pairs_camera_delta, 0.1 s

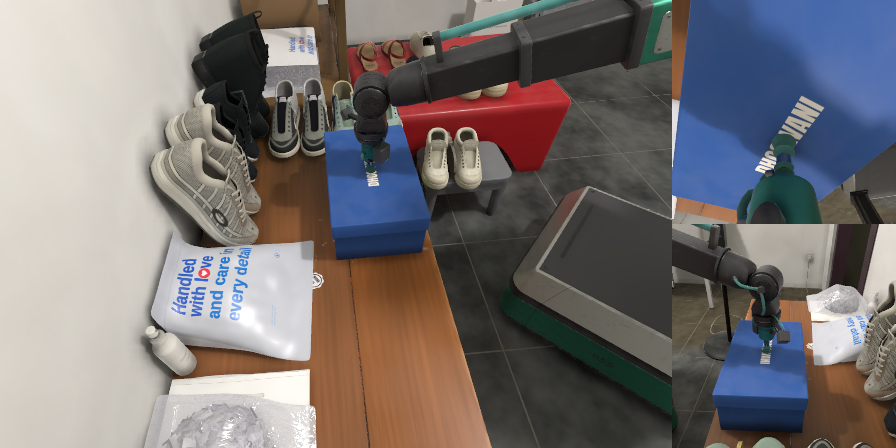R 79 -117 842, 6 65 76, 70 -57 43, 0. Camera 1101, -6 -65 -76

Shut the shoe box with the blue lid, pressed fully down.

position x=+0 y=-3 z=-4
